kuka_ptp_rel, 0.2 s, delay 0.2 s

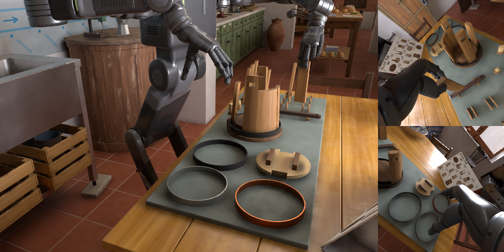R joints 82 89 -79 127 -94 56 -170, 370 -316 1093, 0 0 -100, 87 49 0, 96, tips 15 -12 123, 21 106 124, 4 106 125, -13 107 122, -28 104 102. L joints 94 62 -102 105 113 -54 -43, 421 219 1033, -1 4 -100, -23 97 5, 9, tips 15 -34 124, 24 -59 125, 6 -58 125, -11 -43 56, -22 -42 51. Torso joints 390. Base. Camera 876 -950 1315, -61 68 -41, 75 66 -2

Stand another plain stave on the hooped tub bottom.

L: PTP_REL {A1 0.10, A2 -3.94, A3 -0.41, A4 -2.84, A5 3.42, A6 -2.60, A7 -7.28}
L: GRIP(0.0)
